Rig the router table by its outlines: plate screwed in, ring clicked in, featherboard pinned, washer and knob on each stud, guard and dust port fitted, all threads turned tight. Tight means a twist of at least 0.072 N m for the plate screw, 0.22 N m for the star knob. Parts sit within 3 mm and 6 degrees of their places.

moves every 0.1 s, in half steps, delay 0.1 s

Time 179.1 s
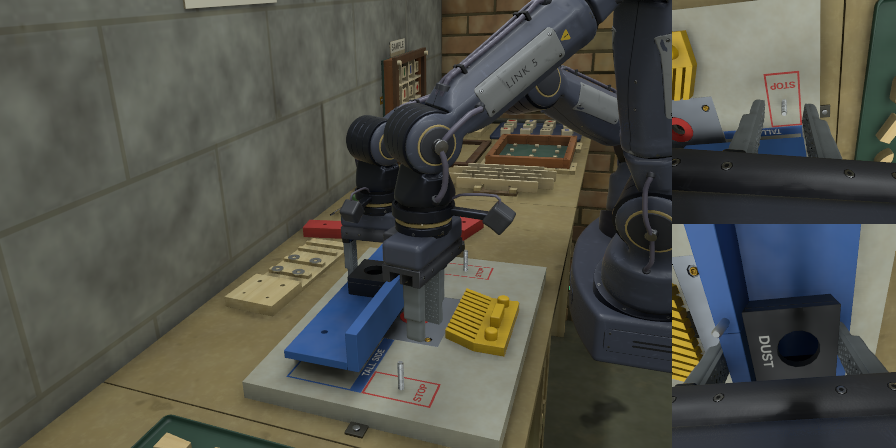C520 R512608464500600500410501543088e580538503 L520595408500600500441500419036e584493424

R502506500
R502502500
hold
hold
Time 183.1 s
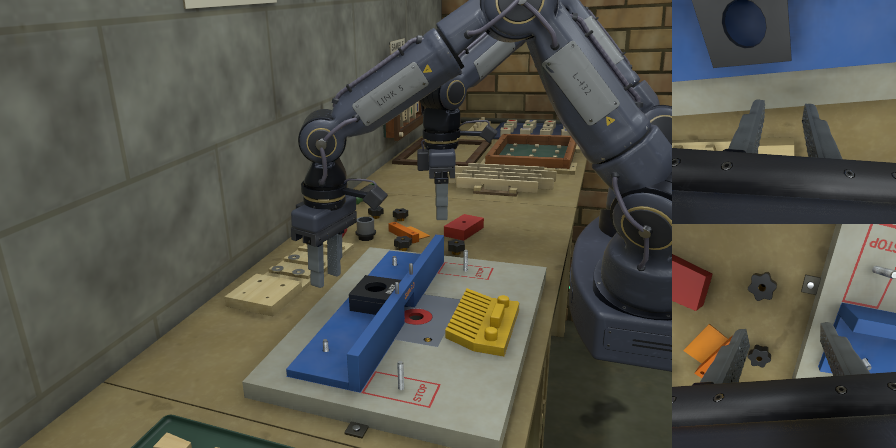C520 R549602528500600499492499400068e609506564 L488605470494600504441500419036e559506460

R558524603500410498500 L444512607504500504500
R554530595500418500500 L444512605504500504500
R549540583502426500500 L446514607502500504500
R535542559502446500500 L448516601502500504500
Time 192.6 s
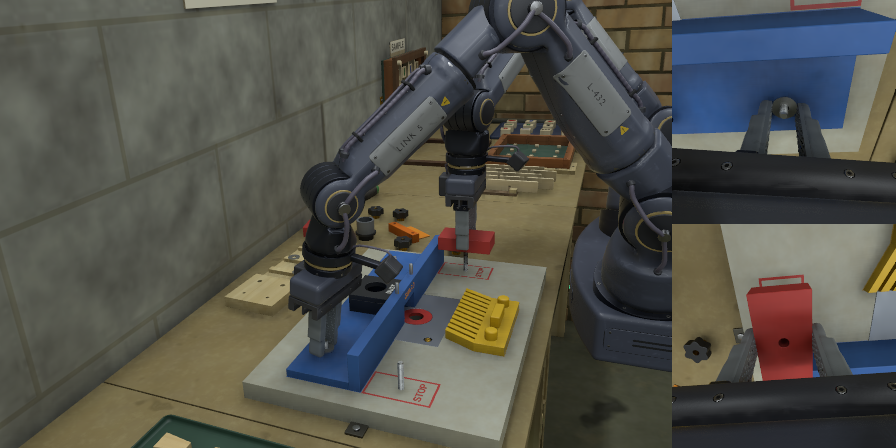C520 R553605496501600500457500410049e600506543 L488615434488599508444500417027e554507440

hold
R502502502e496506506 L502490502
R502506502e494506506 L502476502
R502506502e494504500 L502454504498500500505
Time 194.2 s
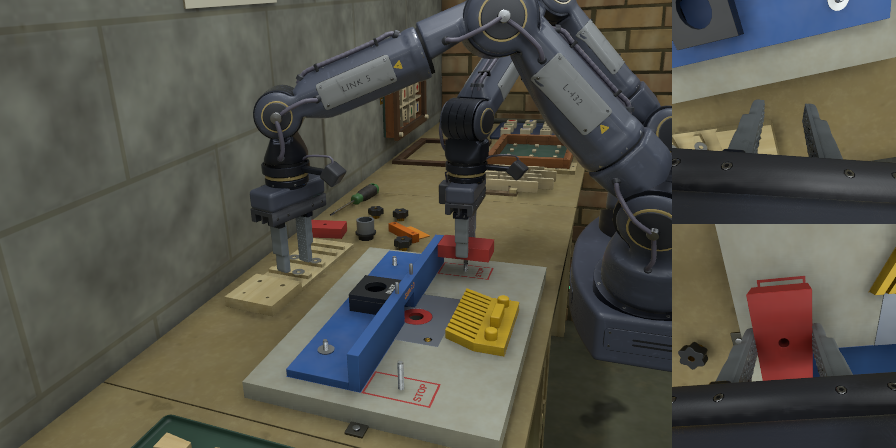C520 R553609496500600500457500410049e598508543 L479595460500600500432500427037e553510455

hold
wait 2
L502498502
L502498504
hold
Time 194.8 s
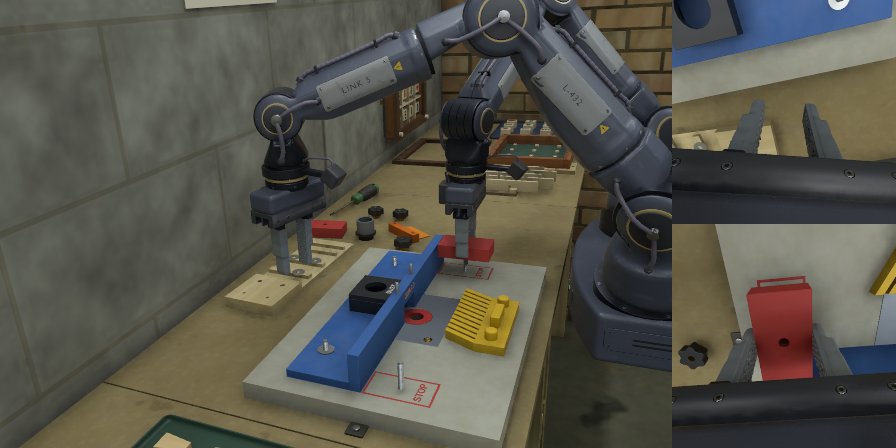C520 R553609496500600500457500410049e598508543 L479595460500600500432500427037e553510455

hold
hold
R502514500
R502530500
R502536500
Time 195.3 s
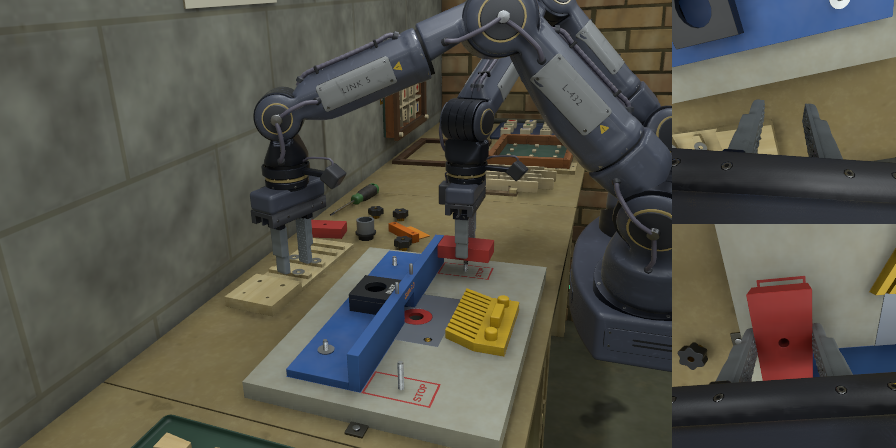C520 R553610496501600500457500410049e598508543 L479595460500600500432500427037e553510455

R504534500
R504520500
hold
R502500502
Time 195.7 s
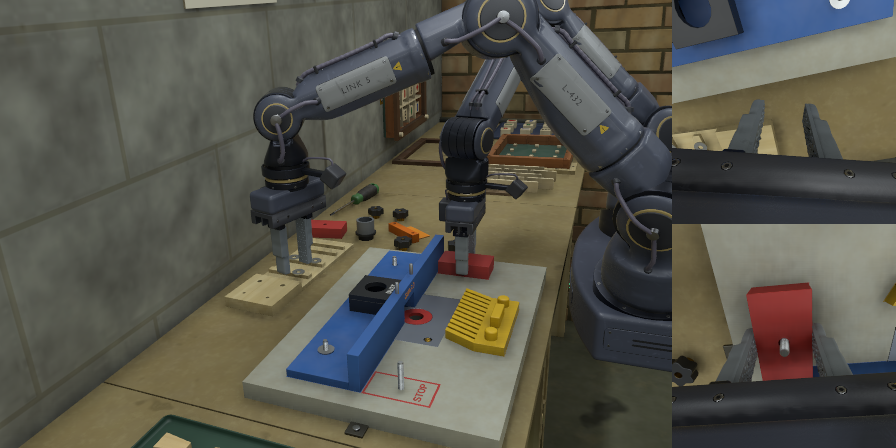C520 R553617496500600500457500410049e595510541 L479595460500600500432500427037e553510455

hold
R502500502500500500511
hold
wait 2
R502496500 L504498502
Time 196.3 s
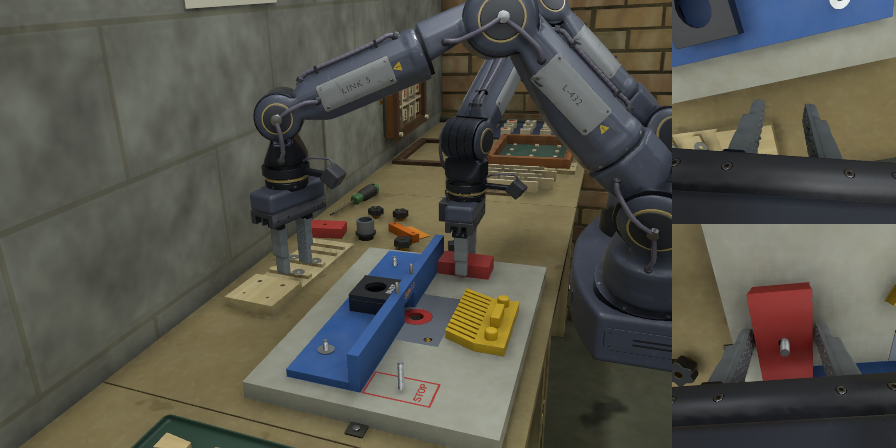C520 R553617496501600500457500410060e595511541 L479595460500600500432500427037e553510455

R502480500 L502506508
R504462502500500500490 L500516522
R506438512500496500500 L497522550502500502500
R509422528500492500500 L495520580504500504500e493520542
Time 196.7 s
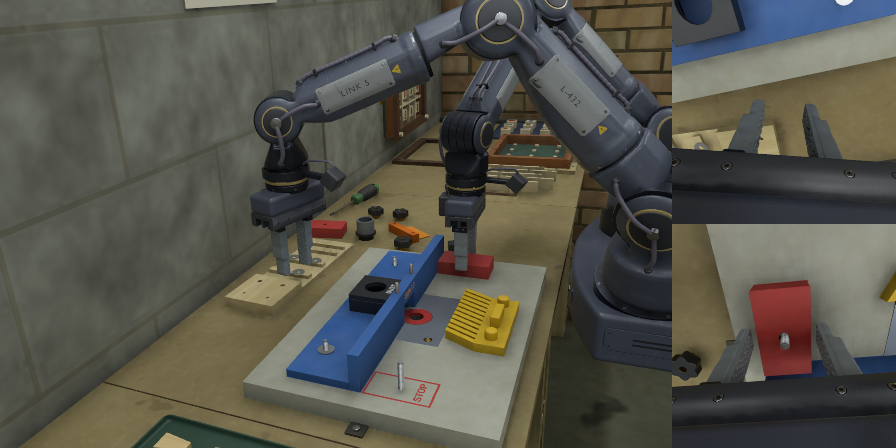C520 R553613496501600500457500410060e597509542 L479597462500600500432500427037e552511456

R519428562500484502500 L494518600504502506500
R528444595500476500500 L492520608504500506500
R532462613500470500500 L492518610504500506500
R532472615500468500500 L490518608504500504500
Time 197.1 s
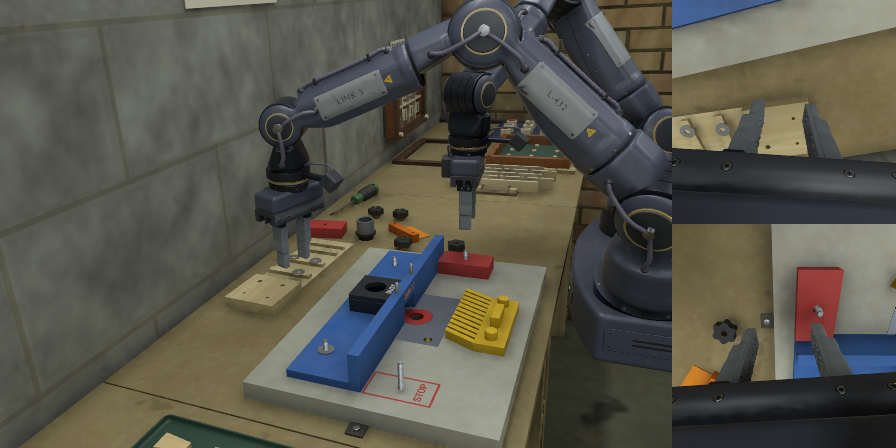C520 R556599509500600500468500405050e609502553 L477602483497600503432500427037e551516466

R534478617500468500500 L490518610506500504500
R534482617500468500500 L492518608506500506500
R536484619502466500500 L492520610506500506500
R536486617502468498500 L490522606504500506500
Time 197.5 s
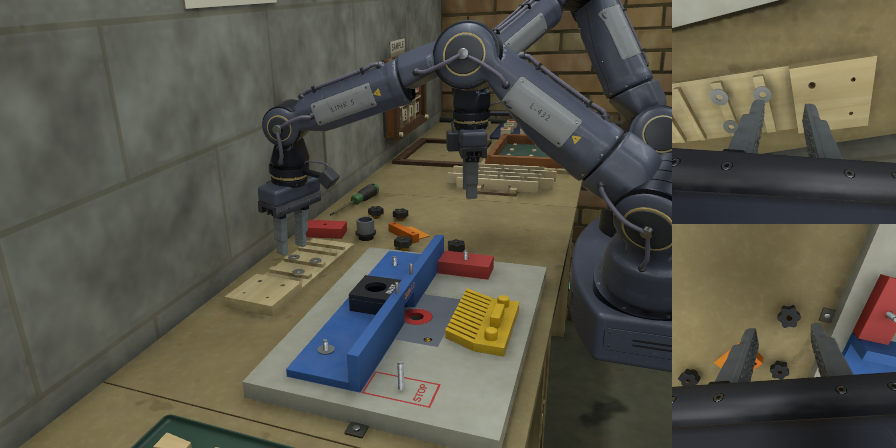C520 R563594534500600499491499400050e627499565 L475607507493600506432500427037e549524477

R530492609502470498500e554500527 L490524594504500504500
R526500594500472500500 L495528580504500504500
R519514560500482500500 L497528548
R509520528502492500500 L500524520
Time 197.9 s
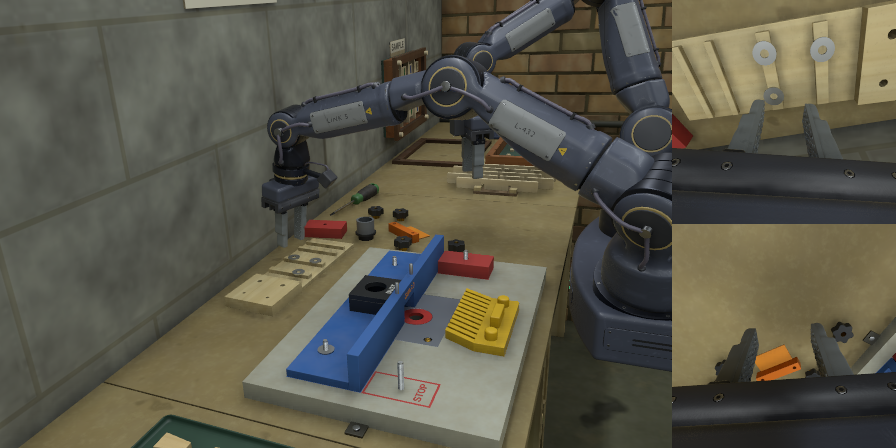C520 R570592558500600499514499401050e640498570 L473612528490599508432499427037e546537486

R504514506 L500514502
L500504498
hold
hold
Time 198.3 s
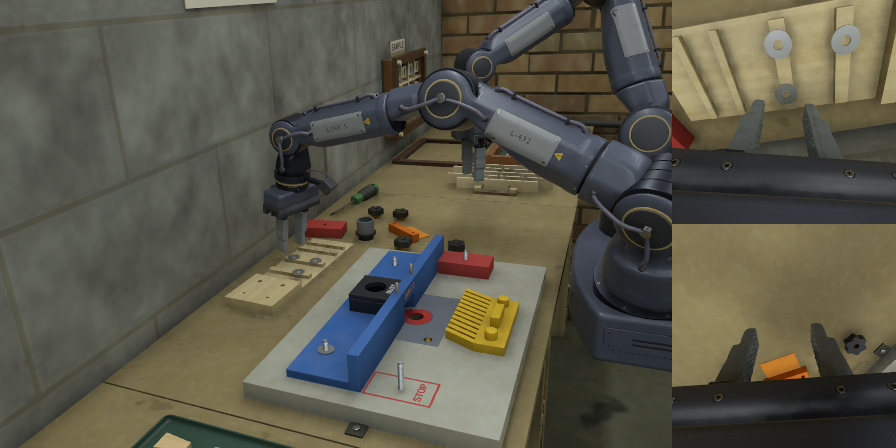C520 R572595562500600500517500402050e640499571 L473616531490599509432499427037e546540488

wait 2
R498500496 L502498496
L500498494
hold
L502500498
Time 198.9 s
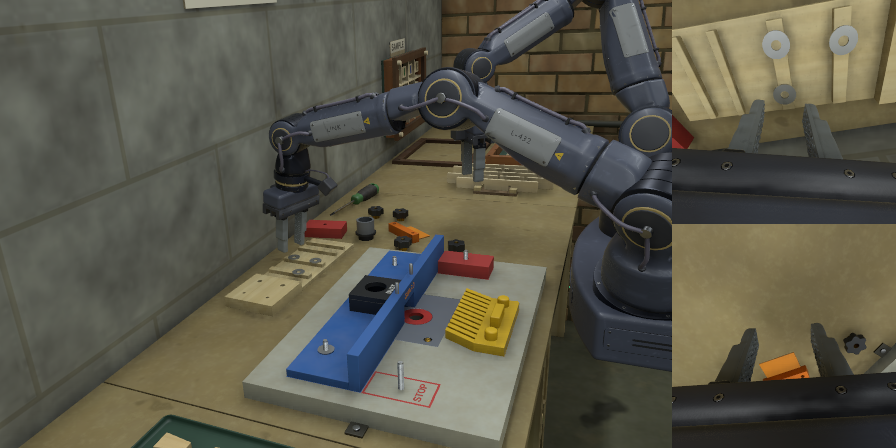C520 R571596561500600500517500402050e639499571 L472616530490599509432500427037e546540488

hold
L502500498
R502498498 L502508498
L504520498502500500500
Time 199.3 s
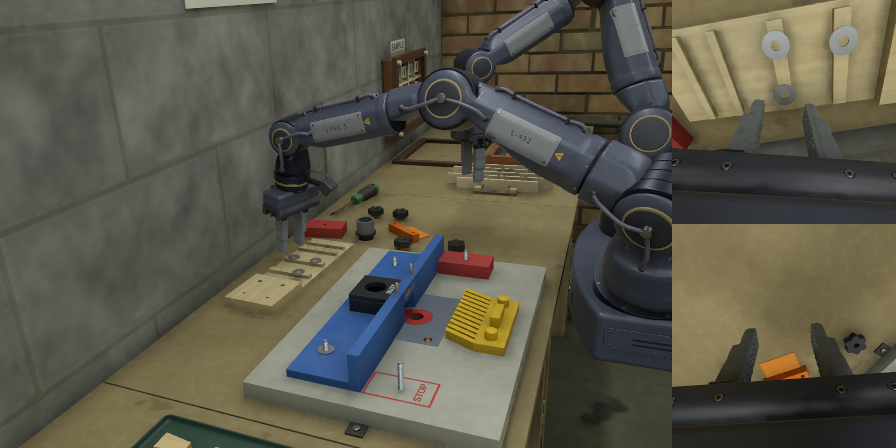C520 R571595561500600500517500402050e639499571 L472616530490599509432499427037e546540488

L504524498
L502522498
L502512498
hold
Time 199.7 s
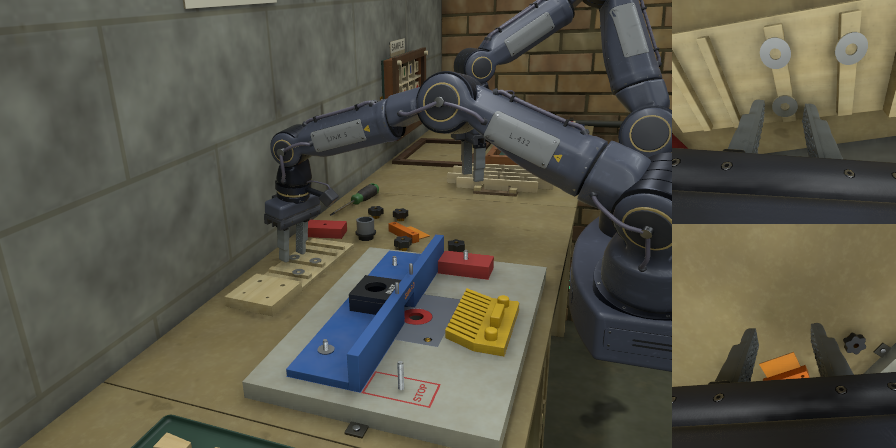C520 R571595561500600500517500402050e639499571 L473622530490599510432500427037e545542488

hold
L502498498500500500464
hold
hold
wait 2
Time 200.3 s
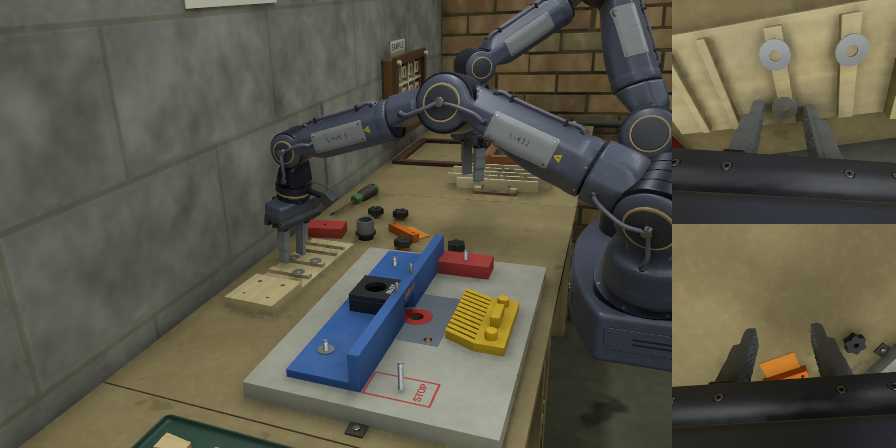C520 R571595561500600500517500402050e639499571 L473622530490599510432500427037e545542488

hold
hold
hold
hold
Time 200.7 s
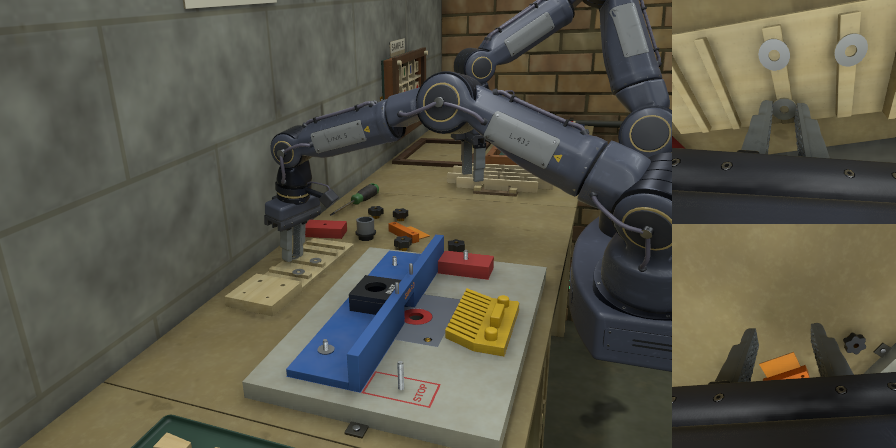C520 R571595561500600500517500402050e639499571 L473622530490599509432500427021e545542488

hold
L502500500
hold
L502500500
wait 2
L502484500
L506466498
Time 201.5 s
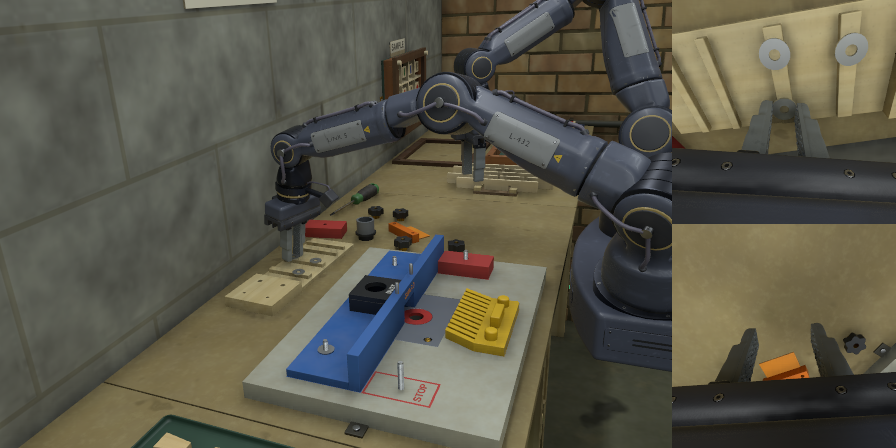C520 R571595561500600500517500402050e639499571 L473621530490599509432500427021e545542488

L522450486e524454498
L547448471
L573454457
L591468446
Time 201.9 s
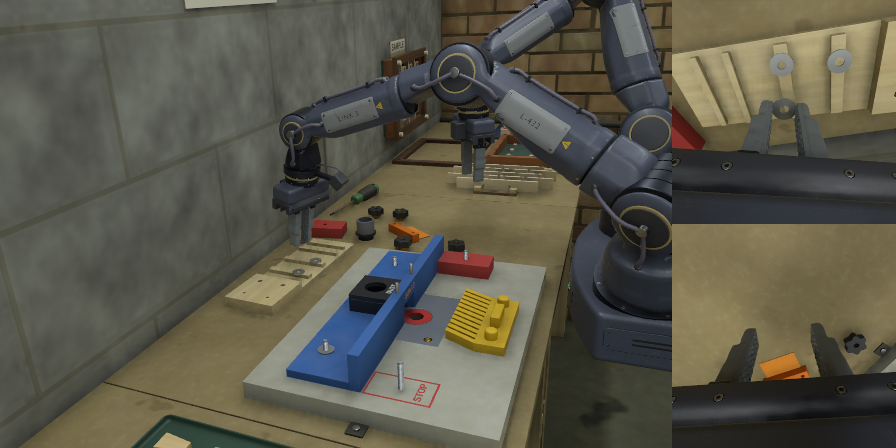C520 R571595561500600500517500402050e639499571 L480611526490599510432500427021e551531487

L599480440
L603484438
L603488440
L601492442e563442461
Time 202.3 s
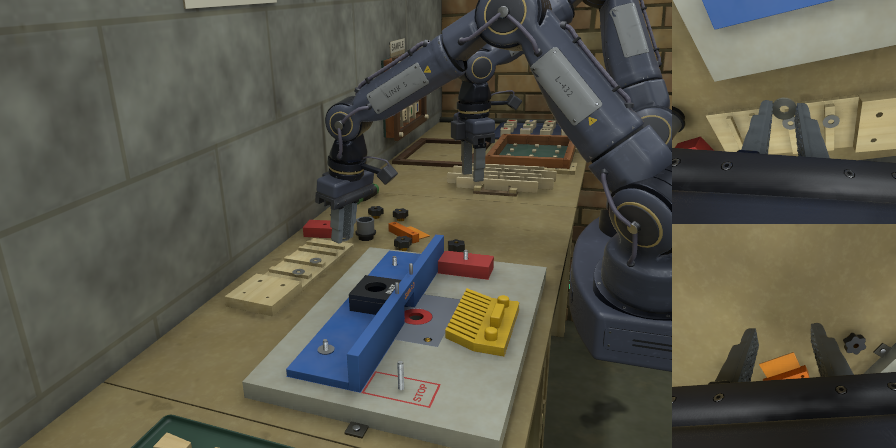C520 R571595561500600500517500402050e639499571 L501607514489599510432500427021e565510478

L595500444
L579508451
L551518467
L522522486
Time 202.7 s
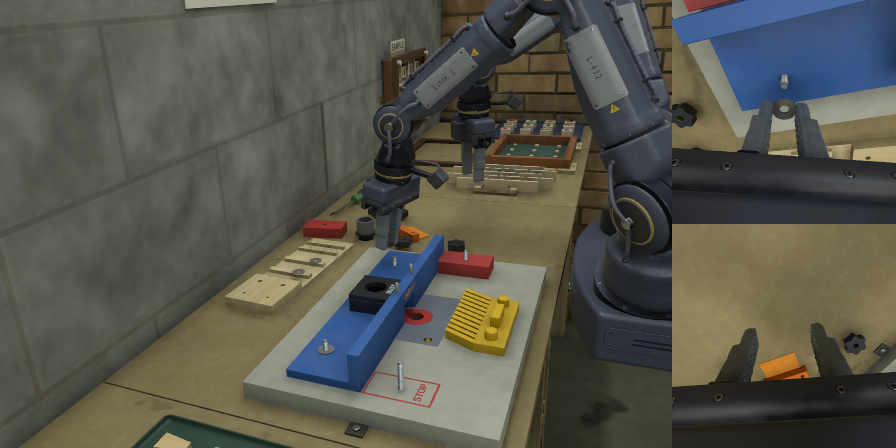C520 R571595561500600500517500402050e639499571 L519608502490599510432500427021e577499469

L508516496
hold
hold
hold
L500502498
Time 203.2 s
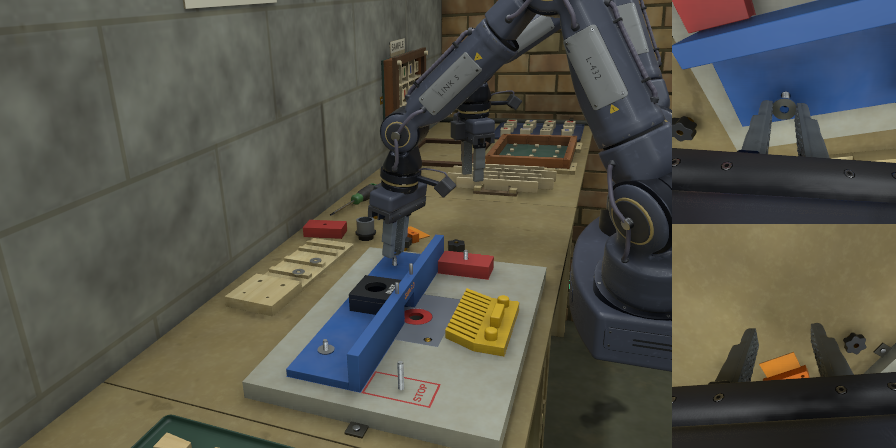C520 R571595561500600500517500402050e639499571 L521611502490599510432500427021e577499469

L502506498
hold
hold
hold
